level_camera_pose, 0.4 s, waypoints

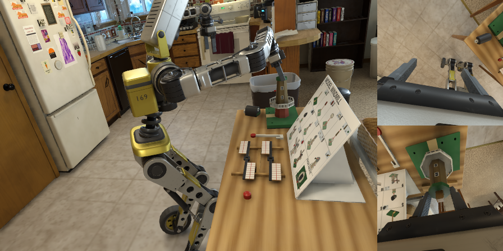R 378 403 1216, 33 94 -7, 22 0 98, 47. L 81 286 1543, 0 100 0, 26 0 -96, 110. Base. Camera 624, -7 43 90, 99 16 0
R594601554533594493522500598047 L520571636500600500526500404110 B500500500

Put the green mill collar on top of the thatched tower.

R594601554534594493522500598066 B500501500
